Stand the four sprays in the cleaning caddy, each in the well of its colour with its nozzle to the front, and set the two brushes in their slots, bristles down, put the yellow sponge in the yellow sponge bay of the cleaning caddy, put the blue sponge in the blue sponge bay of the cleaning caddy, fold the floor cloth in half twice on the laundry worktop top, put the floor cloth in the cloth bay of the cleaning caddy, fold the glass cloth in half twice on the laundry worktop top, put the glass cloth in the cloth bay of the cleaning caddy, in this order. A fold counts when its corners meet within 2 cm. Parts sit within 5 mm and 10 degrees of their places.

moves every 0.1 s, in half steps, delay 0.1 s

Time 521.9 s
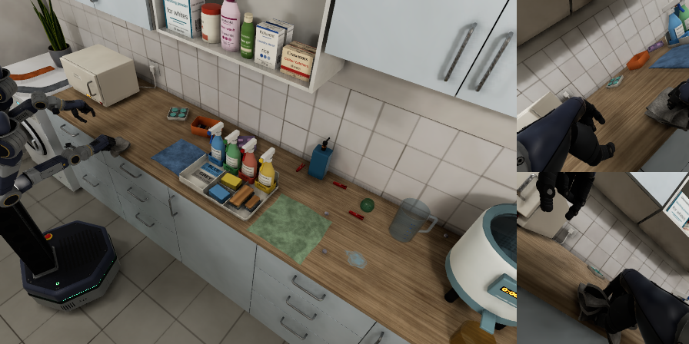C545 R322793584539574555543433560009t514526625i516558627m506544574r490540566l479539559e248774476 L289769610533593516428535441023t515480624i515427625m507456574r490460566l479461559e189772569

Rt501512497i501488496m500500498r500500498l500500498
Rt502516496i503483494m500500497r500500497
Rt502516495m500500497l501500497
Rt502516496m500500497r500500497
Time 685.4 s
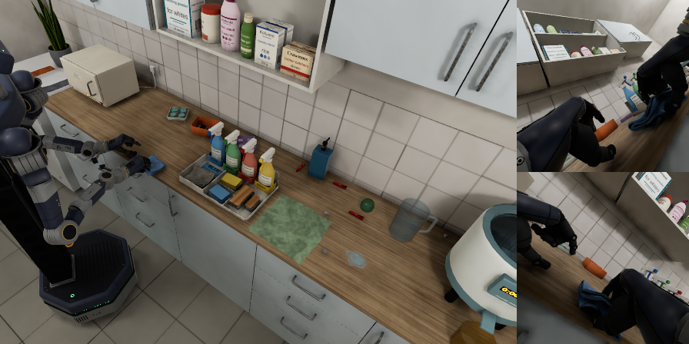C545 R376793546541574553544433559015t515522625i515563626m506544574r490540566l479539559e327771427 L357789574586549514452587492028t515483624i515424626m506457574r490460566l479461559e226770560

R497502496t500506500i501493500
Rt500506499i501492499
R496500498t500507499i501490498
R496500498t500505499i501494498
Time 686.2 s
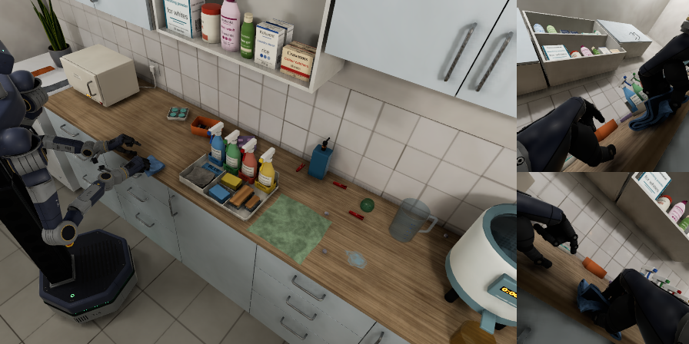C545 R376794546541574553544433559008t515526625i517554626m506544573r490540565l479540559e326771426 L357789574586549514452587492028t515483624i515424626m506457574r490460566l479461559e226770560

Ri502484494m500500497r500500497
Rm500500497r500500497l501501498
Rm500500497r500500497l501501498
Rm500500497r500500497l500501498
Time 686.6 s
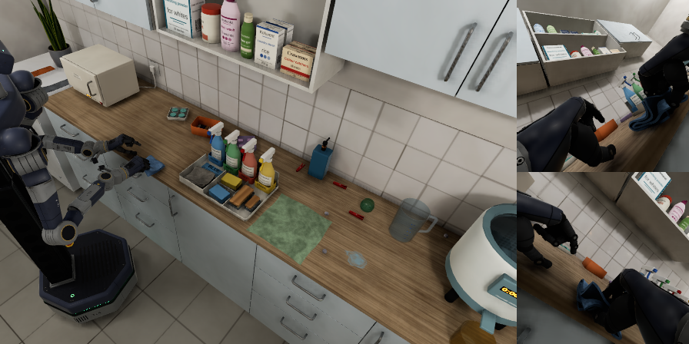C545 R376794546541574553544433559005t516529624i517555627m506544569r490540562l479540556e326771426 L357789574586549514452587492028t515483624i515424626m506457574r490460566l479461559e226770560

Rm500500497l500500498
Rm500500497r500501497l500500498e477510506
Rm500500497l500501498e456518511
R498500499e451518515
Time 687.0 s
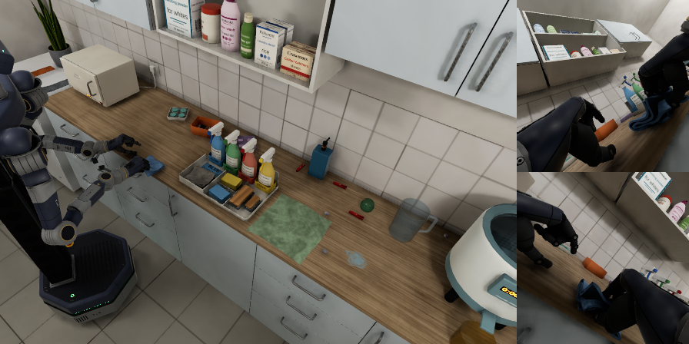C545 R376794546541574553544433559005t516529624i517555627m506544566r490540559l479541553e324772427 L357789574586549514452587492028t515483624i515424626m506457574r490460566l479461559e226770560

Rm500501498r499501499l500501499e456514515
Re463510515
Rr500501499l500500499e468508513
Rr500501499e473508513
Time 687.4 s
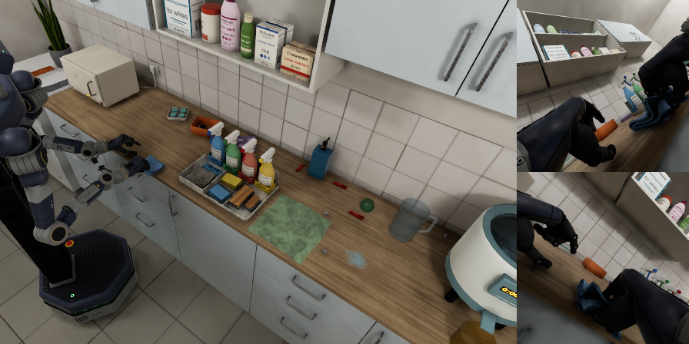C545 R376794546541574553544432559006t515529624i517555627m506545563r490541557l478542552e315775430 L357789574586549514452587492028t515483624i515424626m506457574r490460566l479461559e226770560

R500498500e480506512
R503484504r500501499
R504468509 L498498499
R509454514 L498492499
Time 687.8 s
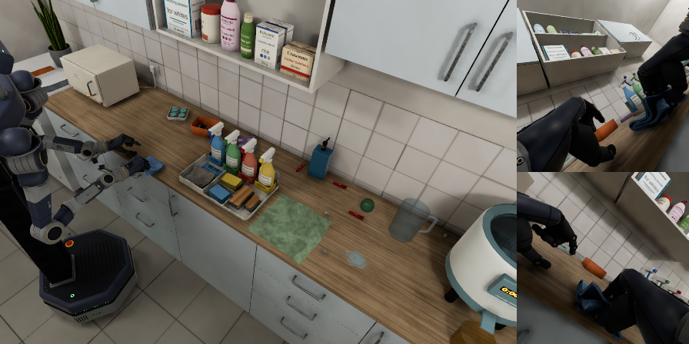C545 R376792546541574553544433559005t515529624i517555626m506545563r490542556l478542551e311776432 L357789574586549514452587492028t515483624i515424626m506457574r490460566l479461559e226770560

R512446515e546498506 L498484499
R517438511e553496507 L498476499
R521430507499500502500e556492509 L498470499501500503500
R528424499e570482505 L501466498500502504500
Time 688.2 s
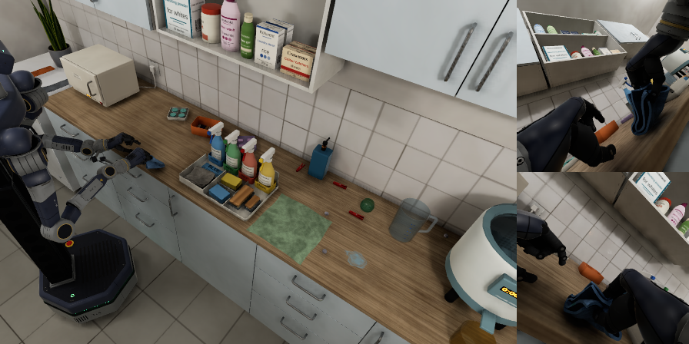C545 R379781549541574553544433559005t515529624i517554626m506545563r490543556l478542551e321775434 L357786574586549514452587492028t515483624i515424626m506457574r490460566l479461559e225769560

R536422492497500501500e586468495 L504464500500504509500
R550426479494500503500e597450483 L509464500499506515500
R560434468493498505500e600432469 L513462500498506521500
R571448456493498505500e590418452 L515464501498506526500
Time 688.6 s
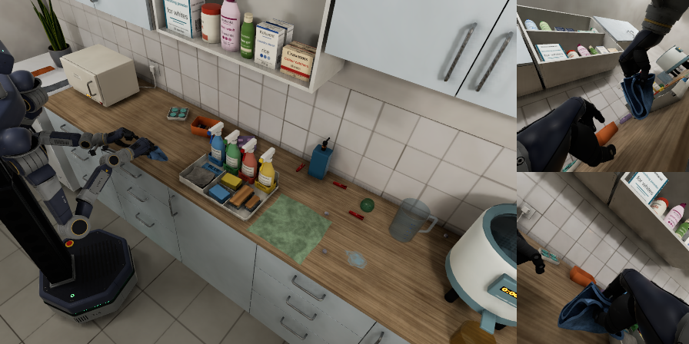C545 R388765547539577551546436562005t515529624i517554626m506545563r490543556l478542551e340768432 L358778574583555512445583493028t515483624i515424626m506457574r490460566l479461559e225769561

R580464447492500507500e577404443 L515468501499508529500
R586476443491500509500e562394442 L515470501499508529500
R589484443489498508500 L515472501498508530500
R589492443489498508500 L517472502499508531500
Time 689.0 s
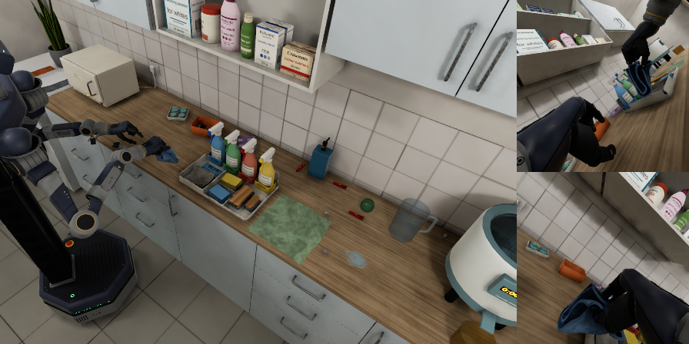C545 R405757536534582546549443566005t515529624i517554626m506545563r490543556l478542551e357748421 L362772574570571506429570496028t515483624i515424626m506457574r490460566l479461559e232772568

R590496445489500508500 L517474502500508530500
R585498450489500508500 L513478500500506527500
R579498453491500509500e525408500 L510484498496506525500
R562496463495500506500e514458507 L507488499496506521500
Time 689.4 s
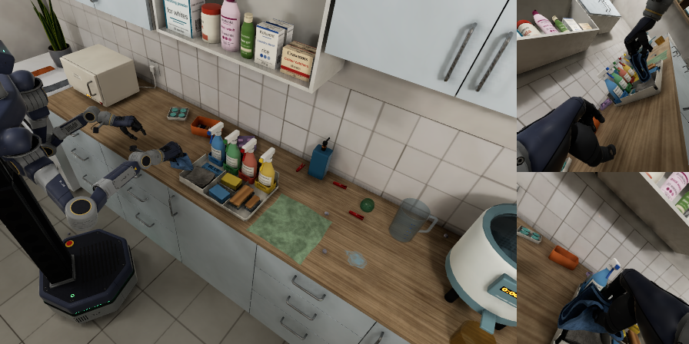C545 R425756524528588538551452571005t515529624i517554626m506545563r490543556l478542551e366721414 L365767574553585502415553500028t515483624i515424626m506457574r490460566l479461559e254780559

R540498476495498504500 L504488500499504515500e593492438
R519498490 Le549492476
L496496503
R495498502
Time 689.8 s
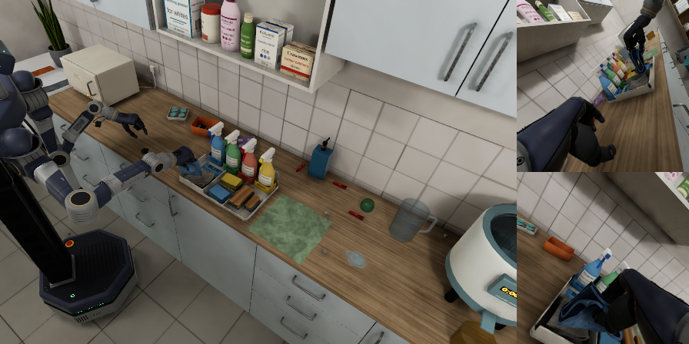C545 R436756518525590536553457573005t515529624i517554626m506545563r490543556l478542551e368715415 L367765574543590499410543502028t515483624i515424626m506457574r490460566l479461559e274780544

L497498501500500500500
hold
hold
hold
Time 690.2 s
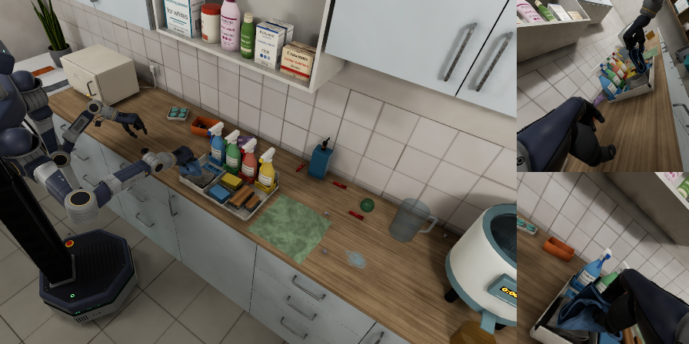C545 R435756518525590535552457573005t515529624i517554626m506545563r490543556l478542551e368715415 L367765574543590499410543502028t515483624i515424626m506457574r490460566l479461559e274780543

hold
hold
hold
R496498503 L496500503
